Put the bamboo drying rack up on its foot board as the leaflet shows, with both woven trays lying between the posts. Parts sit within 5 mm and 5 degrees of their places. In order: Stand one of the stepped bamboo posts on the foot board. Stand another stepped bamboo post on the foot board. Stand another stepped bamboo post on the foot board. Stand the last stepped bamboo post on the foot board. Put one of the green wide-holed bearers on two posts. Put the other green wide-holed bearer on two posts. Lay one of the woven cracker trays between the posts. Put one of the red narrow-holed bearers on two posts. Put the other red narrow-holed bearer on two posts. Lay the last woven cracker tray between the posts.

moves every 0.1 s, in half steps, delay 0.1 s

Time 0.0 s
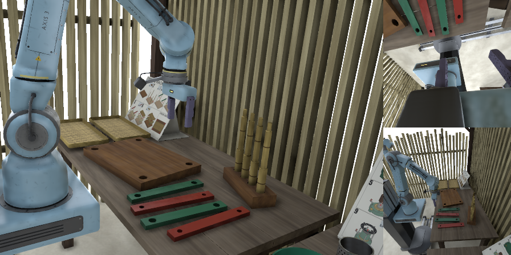C516 R493563475500600500557500418072e429466451

hold
B500505500
B500517500
B500532500
B500544500
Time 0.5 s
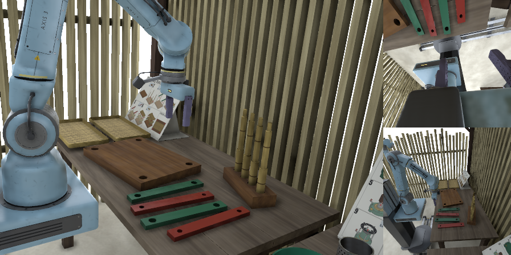C516 R489563481500600500557500418072e425466457

B500550500
B500550500
B500543500
B500531500
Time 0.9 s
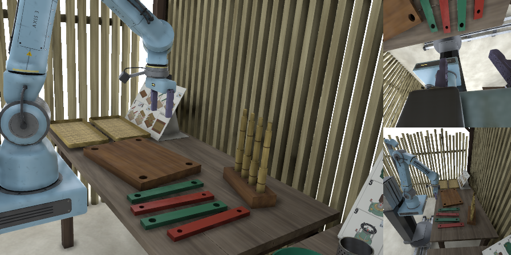C516 R476563498500600500557500418072e413466474

B500515500
hold
hold
hold
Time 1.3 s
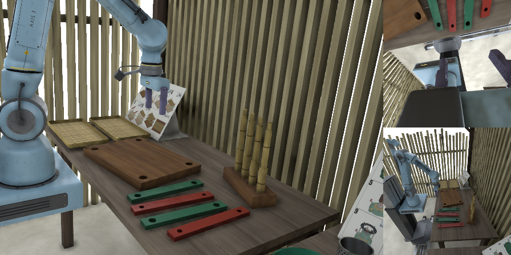C516 R474563501500600500557500418072e410466477

hold
hold
R508500506500494500500
R516500513499486502496
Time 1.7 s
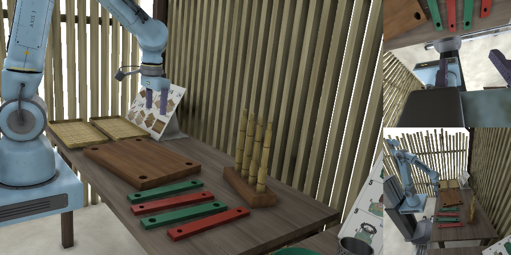C516 R475563501500600500559500419072e411466477

R527502522497476503500
R534500527497468503495
R537500531497464503500
R540500530497464503497
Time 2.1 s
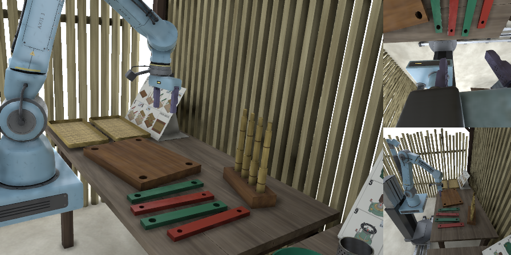C516 R482563507498600497575500434066e419468481

R541502532497464503500
R541502532495464502500
R541502530495464502500
R541502530495464502495
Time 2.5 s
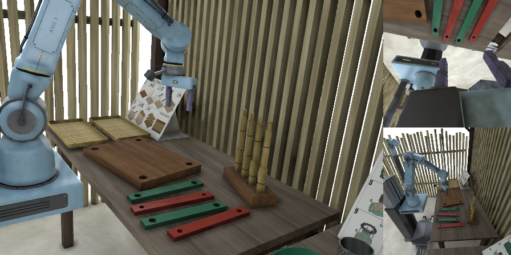C516 R491563514497600493591500458063e429472485

R541500532495464502500
R541500532495464502497
R541502532496464500500
R541502530496464500500
